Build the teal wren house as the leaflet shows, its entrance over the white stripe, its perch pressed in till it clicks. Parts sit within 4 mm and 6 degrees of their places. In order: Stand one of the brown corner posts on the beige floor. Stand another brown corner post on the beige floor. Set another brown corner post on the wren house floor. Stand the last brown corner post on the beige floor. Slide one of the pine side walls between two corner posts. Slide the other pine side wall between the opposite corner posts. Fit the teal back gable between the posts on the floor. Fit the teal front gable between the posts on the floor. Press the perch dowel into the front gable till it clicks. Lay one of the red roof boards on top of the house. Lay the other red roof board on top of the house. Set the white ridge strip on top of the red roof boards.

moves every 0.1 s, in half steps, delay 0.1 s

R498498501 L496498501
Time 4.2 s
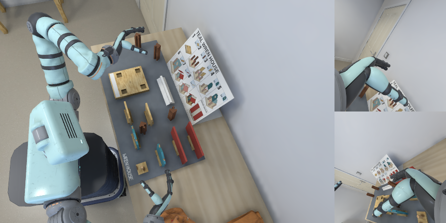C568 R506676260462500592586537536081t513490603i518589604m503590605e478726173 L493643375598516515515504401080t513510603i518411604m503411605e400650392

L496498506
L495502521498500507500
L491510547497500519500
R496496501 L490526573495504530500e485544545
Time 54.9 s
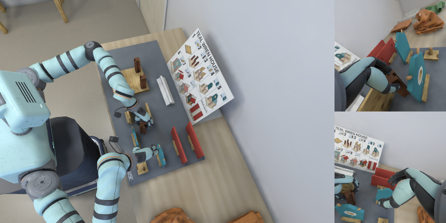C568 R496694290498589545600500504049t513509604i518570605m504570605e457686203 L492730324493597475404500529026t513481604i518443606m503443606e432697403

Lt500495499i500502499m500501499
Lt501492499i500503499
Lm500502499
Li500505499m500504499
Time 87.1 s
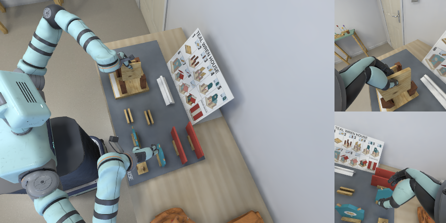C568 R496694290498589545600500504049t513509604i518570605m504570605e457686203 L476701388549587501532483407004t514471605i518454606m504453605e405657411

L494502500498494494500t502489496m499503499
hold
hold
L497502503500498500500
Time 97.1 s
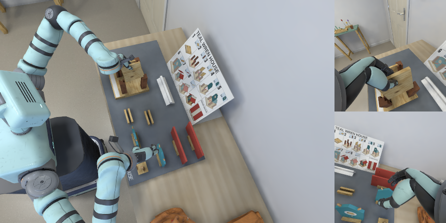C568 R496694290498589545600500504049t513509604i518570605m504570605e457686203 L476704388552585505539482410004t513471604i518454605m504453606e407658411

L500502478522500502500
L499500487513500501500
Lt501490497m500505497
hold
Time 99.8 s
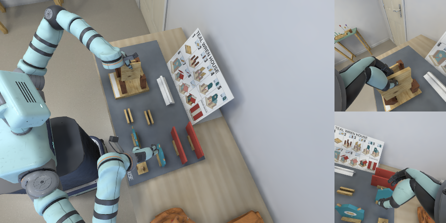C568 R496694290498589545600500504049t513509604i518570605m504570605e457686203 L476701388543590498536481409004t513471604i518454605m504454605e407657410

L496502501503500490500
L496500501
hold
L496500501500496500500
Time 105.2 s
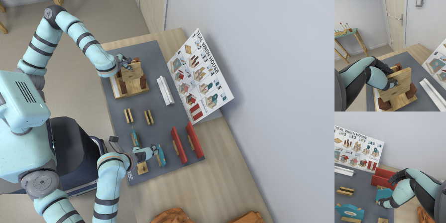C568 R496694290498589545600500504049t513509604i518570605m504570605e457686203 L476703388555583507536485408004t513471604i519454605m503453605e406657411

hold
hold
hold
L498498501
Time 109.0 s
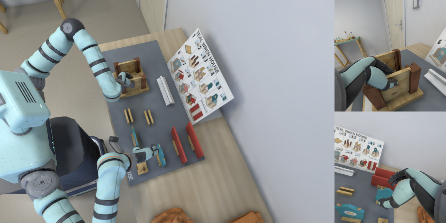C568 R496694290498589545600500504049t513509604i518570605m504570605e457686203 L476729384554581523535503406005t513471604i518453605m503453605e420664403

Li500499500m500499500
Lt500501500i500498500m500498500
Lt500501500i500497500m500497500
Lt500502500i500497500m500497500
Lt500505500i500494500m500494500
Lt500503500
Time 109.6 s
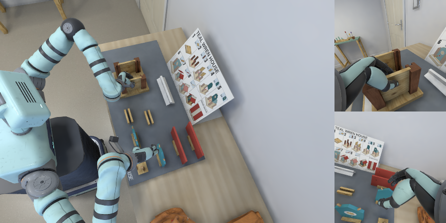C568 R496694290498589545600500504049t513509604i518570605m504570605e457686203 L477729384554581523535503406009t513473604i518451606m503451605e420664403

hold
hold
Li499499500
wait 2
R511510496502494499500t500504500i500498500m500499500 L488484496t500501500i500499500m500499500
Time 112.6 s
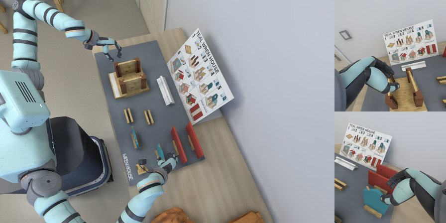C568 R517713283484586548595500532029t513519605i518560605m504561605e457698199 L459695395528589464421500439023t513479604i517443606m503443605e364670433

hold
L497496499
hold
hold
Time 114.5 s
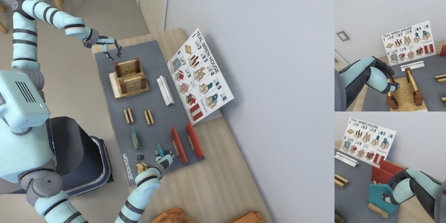C568 R514723289484587547595500532023t512523604i518557605m504559605e458702200 L459694395527589463419500441023t513479604i517443606m503443605e364671433

Rt500501500i500499500m500499500
Rt500498501i500501501
Rt500502501i500497501m500496501
Ri500496501
Rt500504500i500495500m500495500
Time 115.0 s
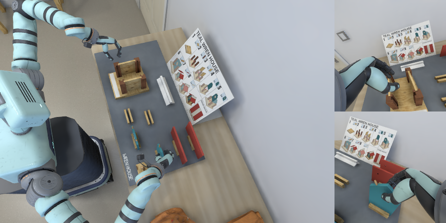C568 R514723289484587547595500532020t513524604i518556605m504557605e458702200 L459694395527589463419500441023t513479604i517443606m503443605e364671433

Rt500504500i500493500m500494500
Rt500504500i500493500m500494500
Rt500504500i500494500m500495500
Rt500504500i500493499m500494499
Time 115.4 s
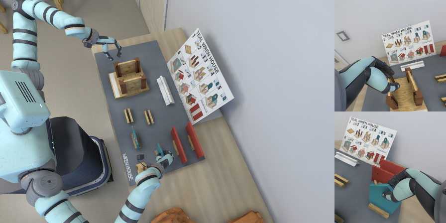C568 R515723289484587547595500532009t513529604i518549606m504550606e458702200 L459694395527589463419500441023t513479604i517443606m503443605e364671433

Rt500499500i500498499m500494500
Rt500503499i500496499m500499500
Rt501509497i499495498m500500499
Rt501514495i499493497m500499498
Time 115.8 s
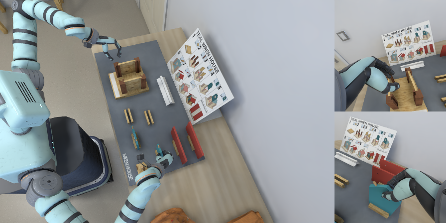C568 R514723289484587547595500532007t513527605i518546606m504546606e458702200 L459694395527589463419500441023t513479604i517443606m503443605e364671433

Rt501514496i499492497m500497498
Rt501512496
Ri500491497
R497498499
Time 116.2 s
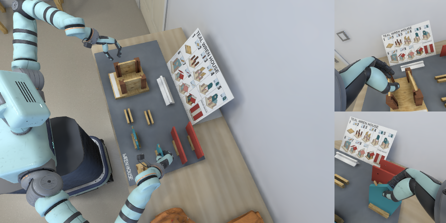C568 R515723289484587547595500532005t513530604i517547606m503547605e458702200 L459694395527589463419500441023t513479604i517443606m503443605e364671433

hold
R497494499
R498478501
R498460505
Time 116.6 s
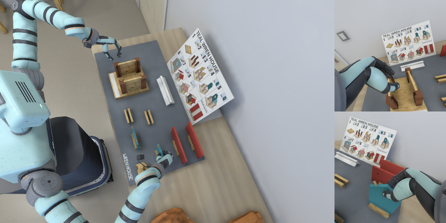C568 R514722289484587547595500532005t513530604i518546606m503547605e458702200 L459694395527589463419500441023t513479604i517443606m503443605e364671433

R496452523
R497450546499500503500
R498454572498500505500
R499458589497500503500
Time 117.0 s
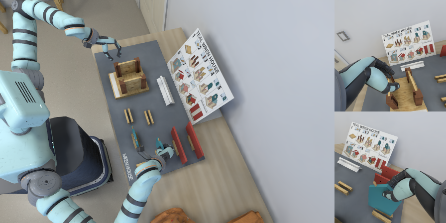C568 R514712296483587546595502532005t513530604i519546606m503547605e463700206 L459694395527589463419500441023t513479604i517443606m503443605e364671433

R500460597497500503500
R500460597497500503500
R498460598497500503500
R497460596498502505500
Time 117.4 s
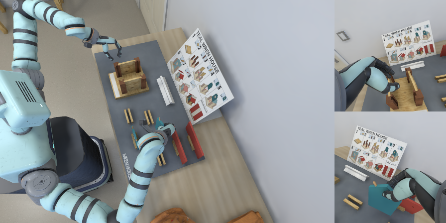C568 R515704318479588543594506532005t513530604i519546606m503547605e474695224 L459694395527589463419500441023t513479604i517443606m503443605e364671433

R497460596
R498460598499500503500e514474606
R500460597497500503500e505474610
R499462595498500505500
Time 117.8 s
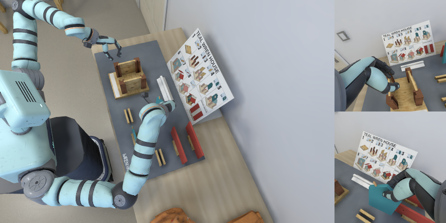C568 R514696340476588541594511532005t513530604i518546606m503547605e479688247 L459694395527589463419500441023t513479604i517443606m503443605e364671433

R499462595499500503500
R501460594499500503500
R501464584499502503500
R500470571501502502500
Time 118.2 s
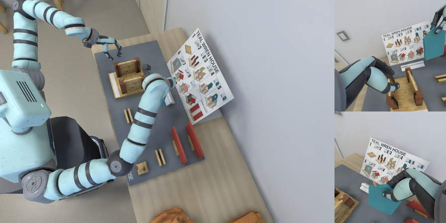C568 R514688361472588539593516532005t513530604i518546606m503548605e474679273 L459694395527589463419500441023t513479604i517443606m503443605e364671433

R499476552500500500500
R499486530500500500500
R500492511
hold
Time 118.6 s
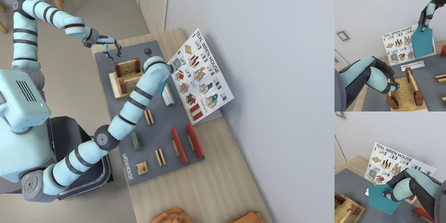C568 R514684372470588538593518532005t513530604i518546606m503548605e463673293 L459694395527589463419500441023t513479604i517443606m503443605e364671433

hold
R498500494
hold
hold
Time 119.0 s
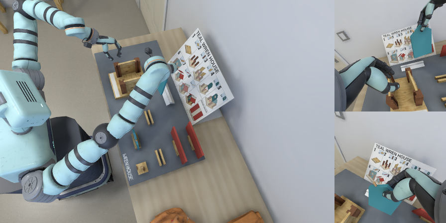C568 R514684372471588538593517532005t513530604i518546606m503548605e462672294 L459694395527589463419500441023t513479604i517443606m503443605e364671433

B499504500
B496514500
B492528499
Rt503512496 B488540498
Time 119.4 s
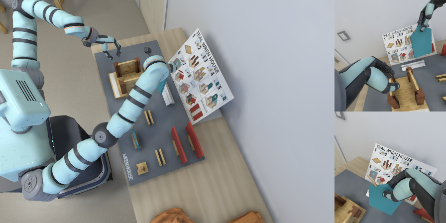C568 R513684374470587539593517532005t513530604i518546606m503548605e460672297 L458694397527589464419500441023t513479604i517443606m503443605e362671435

B485549498
B484553498
B485552498
B487546499
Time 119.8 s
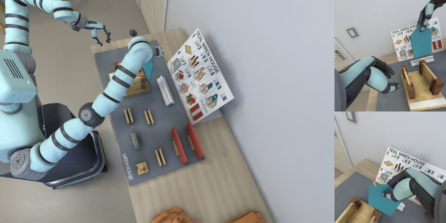C568 R498684394471588538594517531005t513530604i519546606m503547605e448672313 L443694417527589463419500442023t513479604i517443606m503443605e350671453

B489536499
B493523499
hold
hold
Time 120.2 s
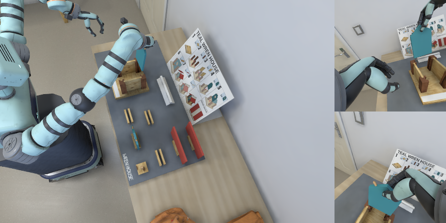C568 R491684405471588538594517531005t513530604i519546606m503547605e439673326 L436694429527589463419500442023t513479604i517443606m503443605e342670466

hold
hold
hold
hold
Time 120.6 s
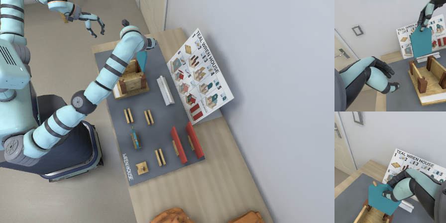C568 R492684403471587539594517531005t513530604i519546606m503547605e438673327 L437694427527589463419500442023t513479604i517443606m503443605e342671466

hold
hold
hold
hold
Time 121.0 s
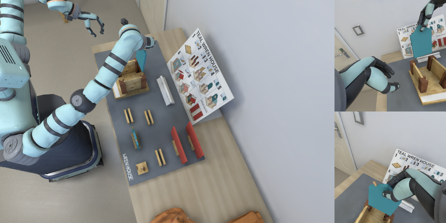C568 R492684404471588539594517531005t513530604i519546606m503547605e438672327 L437694428527589463419500442023t513479604i517443606m503443605e342671466

R492510497
R491520495
R495522493
R497518493
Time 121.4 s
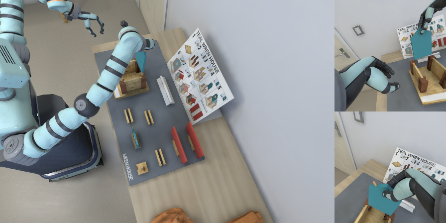C568 R491687404472588539594517531005t513530604i519546606m503547605e441675324 L436694428527589463419500442023t513479604i517443606m503443605e341671466

R496510495
hold
hold
R496496495
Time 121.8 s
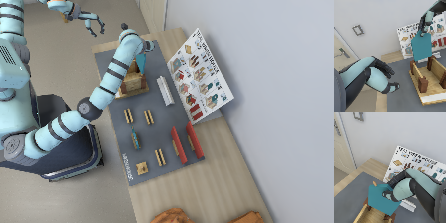C568 R491690404471588539594517531005t513530604i519546606m503547605e443677322 L437694428527589463419500442023t513479604i517443606m503443605e341671466

hold
hold
hold
hold
hold
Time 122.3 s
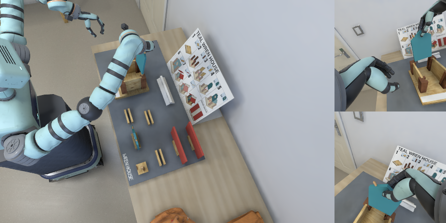C568 R491690404471588539594517531005t513530604i519546606m503547605e443677321 L437694428527589463419500442023t513479604i517443606m503443605e341671466

hold
hold
R497496493
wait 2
R496498495
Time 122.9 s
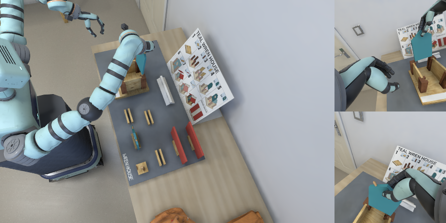C568 R491689403471588539594517531005t513530604i519546606m503547605e444677321 L437694428527589463419500442023t513479604i517443606m503443605e341671466

hold
hold
R497500497500502500500
R497502497500506500500
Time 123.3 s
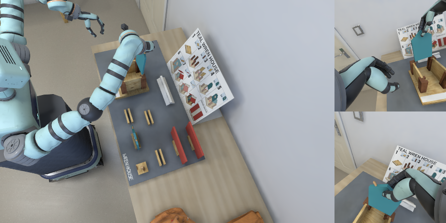C568 R491690403471588539594517531005t513530604i519546606m503547605e444677321 L437694428527589463419500442023t513479604i517443606m503443605e341671466

R496502495500506500500t501512496i498491496m500496498
R498500494500504500500
hold
hold
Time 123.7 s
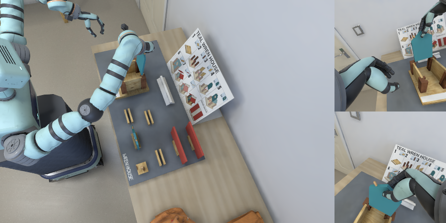C568 R491691403473588540595517527005t513530604i517546606m503547605e444677320 L437694428527589463419500442023t513479604i517443606m503443605e341671466

hold
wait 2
R499498496503498501500
hold
hold
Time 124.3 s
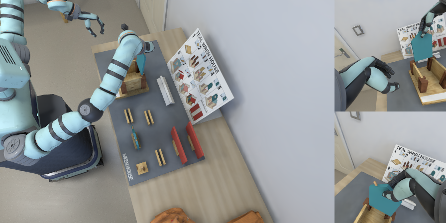C568 R491691403472587540594518528005t513530604i517546606m503547605e444677320 L437694428527589463419500442023t513479604i517443606m503443605e341671466

R497496497500498500500
hold
hold
hold
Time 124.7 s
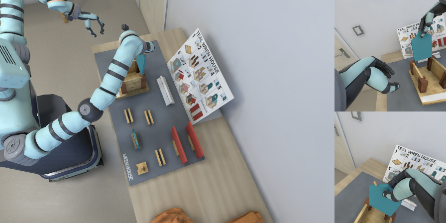C568 R491691403471587540594518529005t513530604i517546606m503547605e444677321 L437694428527589463419500442023t513479604i517443606m503443605e341671466

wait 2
R499500496
R499502496500504500500
R497504499
R498502501
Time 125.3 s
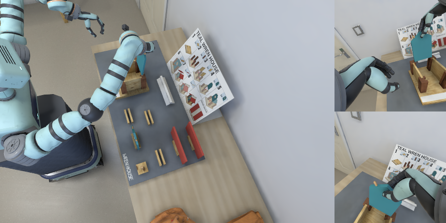C568 R491691404472587540594518528005t513530604i517546606m503547605e444678321 L437694428527589463419500442023t513479604i517443606m503443605e341671466

R498502501502498499500
R497500499502496499500
R499500496
R496500495502498499500
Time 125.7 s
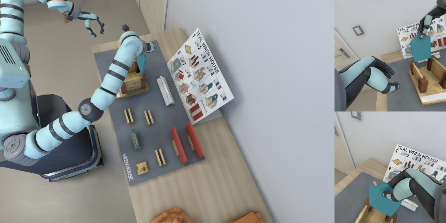C568 R492692405472587540594517529005t513530604i517546606m503547605e444678321 L437694428527589463419500442023t513479604i517443606m503443605e341671466

R487500490505498491500
R478500483509500484500
R473500476512500482500
R472500479513498484500
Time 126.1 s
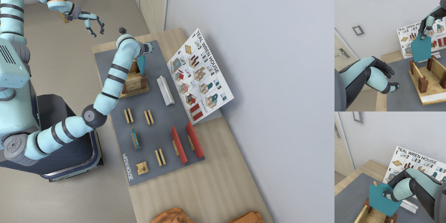C568 R490693403477587543595510530005t513530604i517546606m503547605e449681313 L437694428527589463419500442023t513479604i517443606m503443605e341671466

R481500486507498491500
hold
R497498499500500500500
hold
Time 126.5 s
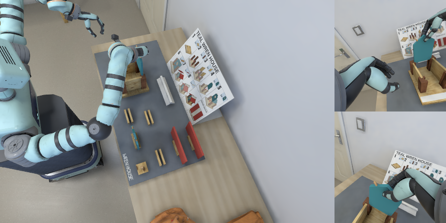C568 R487693401484586548595501531005t513530604i517546606m503547605e452684305 L437694428527589463419500442023t513479604i517443606m503443605e341671466

R497496497
hold
hold
Rt500512496i500492497
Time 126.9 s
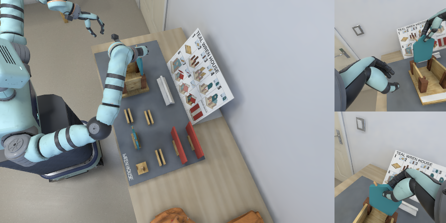C568 R486694401484586548595501531005t513530604i517546606m503547605e452684305 L437694428527589463419500442023t513479604i517443606m503443605e341671466

R499504496
R499516496
R499530496
R499542496
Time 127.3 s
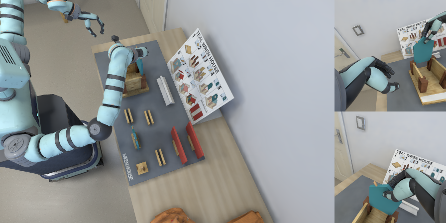C568 R486696401484586548595501531004t512530604i517546606m503547605e452685305 L437694428527589463419500442023t513479604i517443606m503443605e341671466

R499550496
R499558496
R499558496e507548497
R499548496e505544496
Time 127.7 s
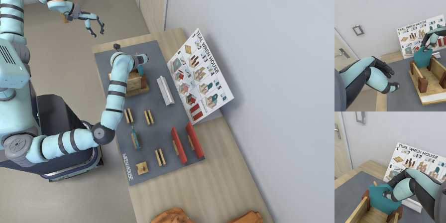C568 R486709401484586548595501531004t512530604i517546606m503547605e454692302 L437694428527589463419500442023t513479604i517443606m503443605e341671466

R499536496e503528497
R499524496
R497512497
R497504497
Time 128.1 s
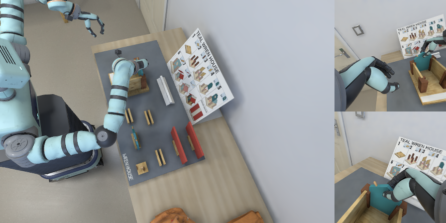C568 R486717401484586548595501531004t512530604i517546606m503547605e455698301 L437694428527589463419500442023t513479604i517443606m503443605e341671466

hold
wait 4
R499496498
hold
hold
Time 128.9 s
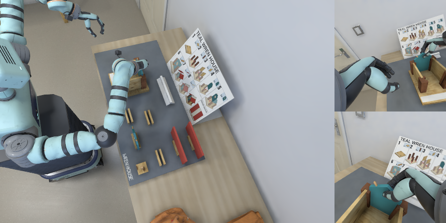C568 R486717401484586548595501531004t512530604i517546606m503547605e455699301 L437694428527589463419500442023t513479604i517443606m503443605e341671466

hold
Rt501506498i500496499m500498499
Rt500499500i500499500m500499500
Ri500501500m500501500
Rt500499500i500502500m500502500
Rt500499500i500503500m500503500
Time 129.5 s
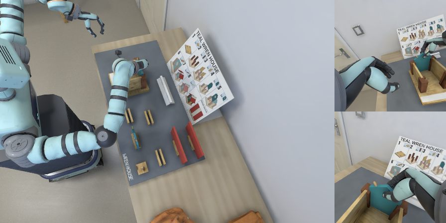C568 R486717401484586548595501531007t512528605i517547606m503548605e455699301 L437694428527589463419500442023t513479604i517443606m503443605e341671466

Rt500498500i500503500m500503500
Rt500495500i500506500m500505500
Rt501497500
Ri500504499
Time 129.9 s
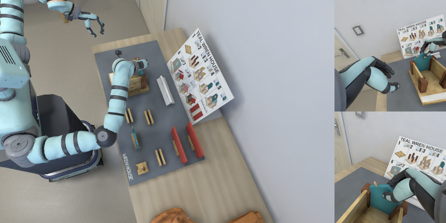C568 R486717401484586548595501531013t512526605i517551606m503552605e455699301 L437694428527589463419500442023t513479604i517443606m503443605e341671466

hold
hold
hold
hold
hold
